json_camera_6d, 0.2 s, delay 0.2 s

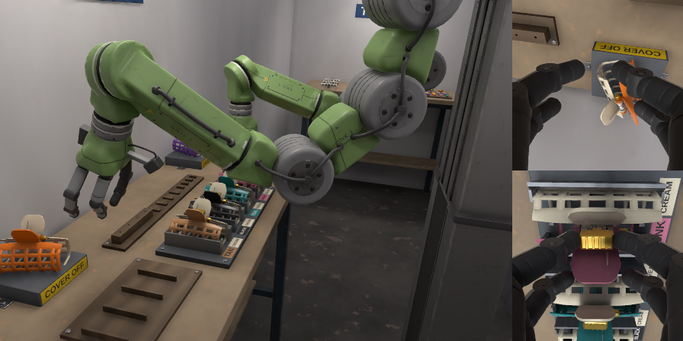R -48 -9 1142, -4 94 35, 97 12 -19, 23, tips 19 -20 147, 18 20 146, -18 29 147, -18 -29 147. L -272 53 721, -33 77 55, -26 49 -83, 20, tips 19 18 147, 18 -18 147, -18 -40 147, -18 41 147. Base. Camera 1333, 4 -94 -35
{"right": {"position": [-0.048, -0.009, 1.142], "rotation": [0.223, -0.328, 0.918, 0.974, 0.117, -0.195], "gripper": 0.023, "thumb": [0.019, -0.020, 0.147], "index": [0.018, 0.020, 0.146], "middle": [-0.018, 0.029, 0.147], "ring": [-0.018, -0.029, 0.147]}, "left": {"position": [-0.272, 0.053, 0.721], "rotation": [0.906, 0.421, -0.037, -0.260, 0.486, -0.835], "gripper": 0.020, "thumb": [0.019, 0.018, 0.147], "index": [0.018, -0.018, 0.147], "middle": [-0.018, -0.040, 0.147], "ring": [-0.018, 0.041, 0.147]}, "base": [0.000, 0.000, 0.000]}

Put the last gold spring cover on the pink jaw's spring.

{"right": {"position": [-0.048, -0.008, 1.142], "rotation": [0.223, -0.327, 0.918, 0.974, 0.117, -0.195], "gripper": 0.051, "thumb": [0.019, -0.035, 0.146], "index": [0.018, 0.031, 0.146], "middle": [-0.018, 0.029, 0.147], "ring": [-0.018, -0.029, 0.147]}, "left": {"position": [-0.272, 0.053, 0.721], "rotation": [0.906, 0.421, -0.037, -0.260, 0.486, -0.835], "gripper": 0.020, "thumb": [0.019, 0.018, 0.147], "index": [0.018, -0.018, 0.147], "middle": [-0.018, -0.041, 0.147], "ring": [-0.018, 0.041, 0.147]}, "base": [0.000, 0.000, 0.000]}
